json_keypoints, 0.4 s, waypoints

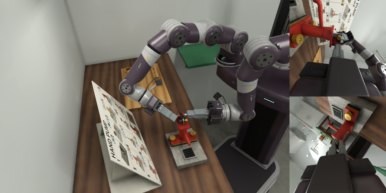R 472 -150 153, -39 76 -52, -31 -64 -70, 12. L 408 -116 153, 78 -63 1, -1 0 100, 0. Base. Camera 909 292 815, -43 -62 -66, -77 63 -8
{"right": {"points": [518.5, -241.7, 215.2, 476.9, -140.2, 164.1, 467.1, -160.4, 141.8]}, "left": {"points": [314.7, -40.7, 152.0, 408.0, -115.9, 163.3, 408.3, -116.0, 143.3]}, "base": [0.0, 0.0, 0.000]}

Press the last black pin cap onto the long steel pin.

{"right": {"points": [526.0, -244.6, 213.8, 481.8, -146.8, 159.2, 475.5, -159.6, 145.1]}, "left": {"points": [311.2, -24.2, 152.2, 404.4, -99.5, 163.6, 404.7, -99.6, 143.6]}}
